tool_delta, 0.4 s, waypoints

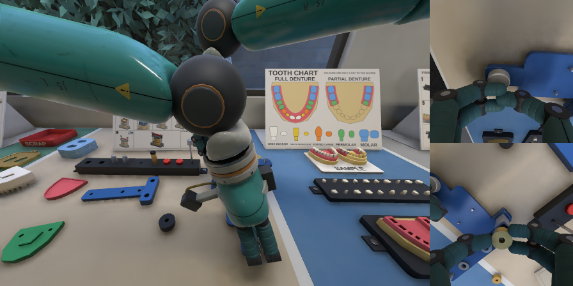R 8 186 267, 0 100 0, -78 0 63, 18, tips 0 -19 129, 12 16 130, -12 16 130. L 74 246 138, 35 94 -1, 1 1 100, 0, tips 0 2 127, 12 -2 128, -12 -2 130. Base. Head 0 28. Camera 1070, 0 47 88, 100 0 0

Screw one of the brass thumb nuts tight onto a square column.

R498501500500500515484t500513494i500489495m500489495 L501501502500500500501t500495497i500504499m500505497 B500500500
